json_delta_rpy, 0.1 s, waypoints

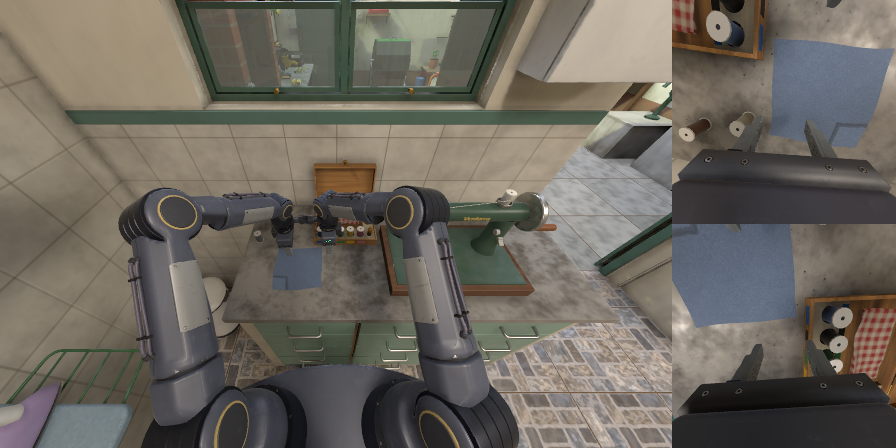R 586 4 70, 12 0 -99, 99 1 12, 60. L 584 150 70, 13 0 -99, -99 -1 -13, 60. Base. Camera 55 -3 740, 69 -3 -73, -4 -100 0

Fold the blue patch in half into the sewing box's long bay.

{"right": {"position": {"x": -35.0, "y": 29.4, "z": -5.6}, "rotation": {"roll": 0.1, "pitch": 4.2, "yaw": 0.7}}, "left": {"position": {"x": -36.6, "y": 30.7, "z": -5.4}, "rotation": {"roll": 0.2, "pitch": 4.8, "yaw": 0.7}}, "base": {"forward": 0.0, "left": -0.2, "turn_left": -0.1}}
